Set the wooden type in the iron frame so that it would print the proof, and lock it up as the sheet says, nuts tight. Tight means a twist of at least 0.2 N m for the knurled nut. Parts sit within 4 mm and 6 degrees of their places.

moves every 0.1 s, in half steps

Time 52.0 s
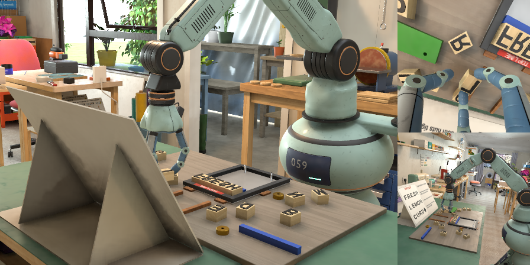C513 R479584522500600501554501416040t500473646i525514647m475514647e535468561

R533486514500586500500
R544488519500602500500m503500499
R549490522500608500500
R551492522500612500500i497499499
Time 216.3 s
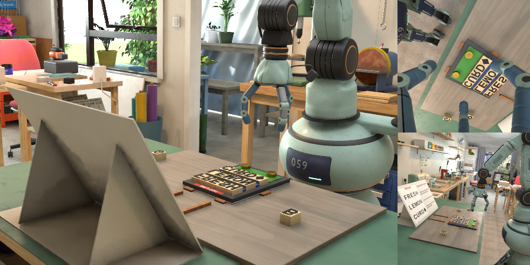C513 R545558544499600501436500423099t500442647i550528647m450529647e582434591

R540424464499408498500
R529448476499424498500
R515472486499448498500
R504488493499476498500
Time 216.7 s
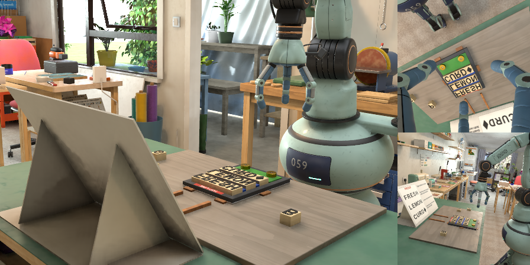C513 R550548539500600500481500402099t500442647i550529647m450529647e587433598

R501498498
hold
hold
hold
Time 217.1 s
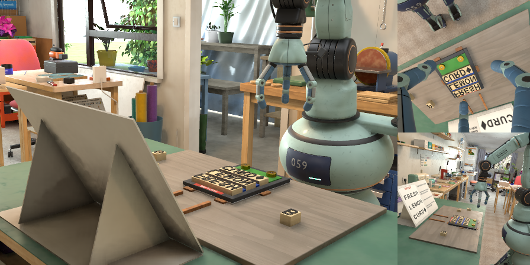C513 R550548539500600500481500402099t500442647i550529647m450529647e587433598

hold
hold
hold
hold
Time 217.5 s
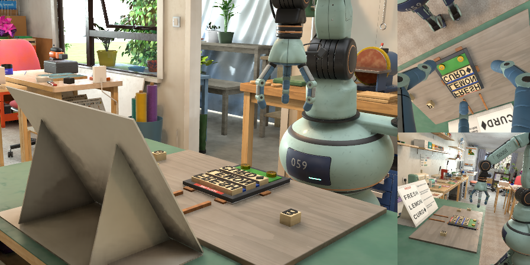C513 R550548539500600500481500402099t500442647i550529647m450529647e587433598

done
